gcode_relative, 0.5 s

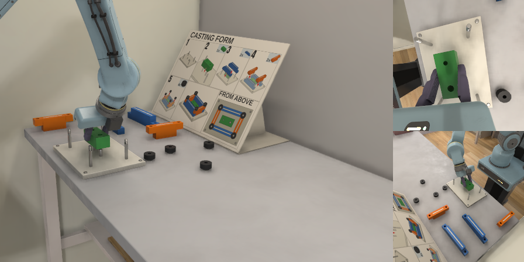R 468 65 62, 0 55 -84, 100 0 0, 34. Camera 87 -837 390, 57 76 -31, 81 -59 4

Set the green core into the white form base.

G91 G1 X0.8 Y0.0 Z-11.9 A-0.5 B0.2 C-0.5 S24.7
